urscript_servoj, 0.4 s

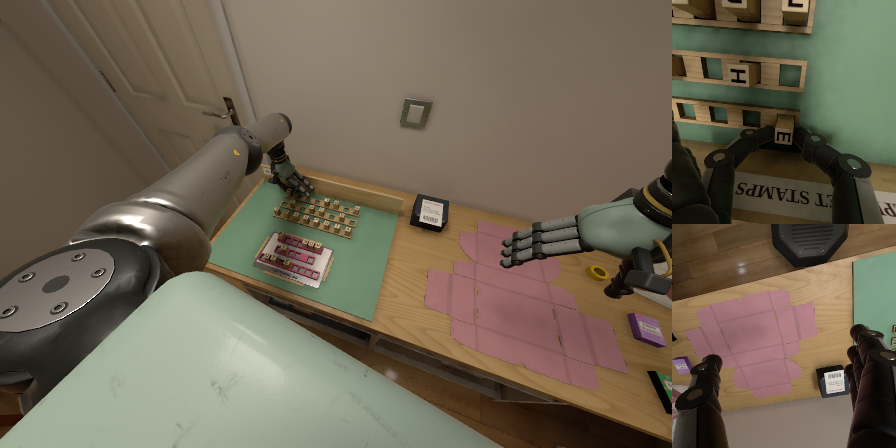R joints 144 41 -124 123 -73 35 76, 437 -212 375, 0 0 -100, 0 100 0, 126, tips 0 -75 145, 23 74 147, 0 74 147, -23 74 147. L joints 81 31 -136 21 -56 46 15, 631 529 53, 1 -9 -100, -15 99 -9, 16, tips 0 18 145, 23 -103 129, 0 -16 147, -23 -100 132. Torso joints 794. Base. Head 28 53. Camera 122 36 713, 53 28 -80, 47 -88 0
servoj([2.5075, 0.7093, -2.1640, 2.1439, -1.2683, 0.6053, 1.3182]) # right
rq_move(0) # right
set_thumb([0.000, -0.075, 0.145]) # right
set_index([0.023, 0.074, 0.147]) # right
set_middle([0.000, 0.074, 0.147]) # right
set_ring([-0.023, 0.074, 0.147]) # right
servoj([1.4096, 0.5494, -2.3653, 0.3674, -0.9720, 0.8114, 0.2654]) # left
rq_move(223) # left
set_thumb([0.000, 0.018, 0.145]) # left
set_index([0.023, -0.103, 0.129]) # left
set_middle([0.000, -0.016, 0.147]) # left
set_ring([-0.023, -0.100, 0.132]) # left
set_torso([0.794])
set_base([0.000, 0.000, 0.0000])
set_head([0.4877, 0.9185])

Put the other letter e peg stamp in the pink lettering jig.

servoj([1.4083, 0.5488, -2.3657, 0.3659, -0.9689, 0.8121, 0.2675]) # left
rq_move(255) # left
set_thumb([0.000, 0.010, 0.142]) # left
set_index([0.023, -0.097, 0.134]) # left
set_middle([0.000, -0.004, 0.142]) # left
set_ring([-0.023, -0.098, 0.133]) # left
set_base([0.000, 0.000, -0.0004])
